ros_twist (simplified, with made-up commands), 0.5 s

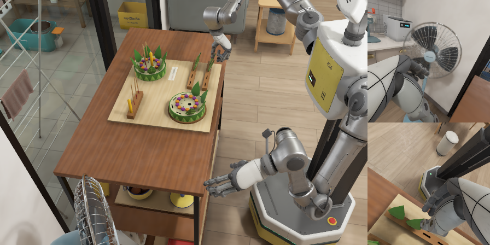R 440 -418 118, 37 -13 -92, -86 31 -40, 15, tips 16 35 135, 25 66 136, 7 66 135, -10 43 71. L 600 341 229, 50 -53 -68, -78 -62 -9, 104, tips 9 10 133, 25 -112 135, 7 -113 135, -11 -113 131. Camera 792 961 1155, -9 -68 -73, -99 16 -3

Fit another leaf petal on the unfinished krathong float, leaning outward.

right_twist: {linear: {x: 0.033, y: -0.012, z: -0.080}, angular: {x: 0.01, y: 0.00, z: 0.00}}
right_gripper: {position: 0.016}
right_thumb: {thumb_x: 0.000, thumb_y: 0.000, thumb_z: 0.000}
right_index: {index_x: 0.000, index_y: 0.000, index_z: 0.000}
right_middle: {middle_x: 0.000, middle_y: 0.000, middle_z: 0.000}
right_ring: {ring_x: 0.000, ring_y: 0.000, ring_z: 0.000}
left_twist: {linear: {x: 0.001, y: 0.000, z: 0.000}, angular: {x: 0.00, y: 0.00, z: 0.00}}
left_gripper: {position: 0.104}
left_thumb: {thumb_x: 0.000, thumb_y: 0.000, thumb_z: 0.000}
left_index: {index_x: 0.000, index_y: 0.000, index_z: 0.000}
left_middle: {middle_x: 0.000, middle_y: 0.000, middle_z: 0.000}
left_ring: {ring_x: 0.000, ring_y: 0.000, ring_z: 0.000}
